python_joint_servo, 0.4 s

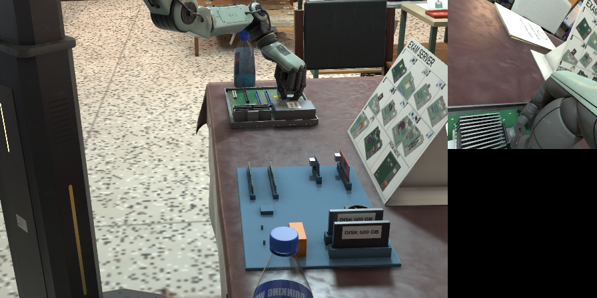R joints -7 31 54 -39 -86 93, 685 -60 818, 0 -3 -100, 12 -99 3, 7, tips 17 37 148, 21 73 150, 8 54 75, -13 52 68. Torso joints 730. Base. Camera -669 -1157 1398, 64 66 -40, 71 -70 -2
arm.servo_j([-0.115, 0.535, 0.939, -0.674, -1.496, 1.629])
arm.gripper.move(0.007)
arm.move_thumb(0.017, 0.037, 0.148)
arm.move_index(0.021, 0.073, 0.150)
arm.move_middle(0.008, 0.054, 0.075)
arm.move_ring(-0.013, 0.052, 0.068)
torso.move(0.730)
base.move(0.000, 0.000, 0.000)

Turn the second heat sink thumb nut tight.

arm.servo_j([-0.116, 0.540, 0.930, -0.673, -1.499, 1.639])
arm.gripper.move(0.011)
arm.move_thumb(0.017, 0.034, 0.148)
arm.move_index(0.022, 0.076, 0.150)
arm.move_middle(0.008, 0.054, 0.076)
